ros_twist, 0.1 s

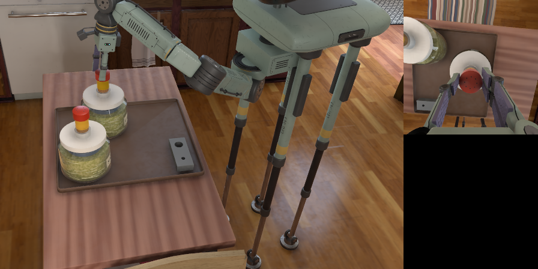R 737 -125 238, 15 -3 -99, -18 -98 1, 46. Base. Camera 1155 1118 1060, -43 -64 -64, -86 50 9

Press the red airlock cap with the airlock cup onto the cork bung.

twist: {linear: {x: -0.002, y: 0.001, z: -0.010}, angular: {x: 0.00, y: 0.00, z: 0.00}}
gripper: {position: 0.037}
cmd_vel: {linear: {x: 0.000, y: 0.000}, angular: {z: 0.00}}
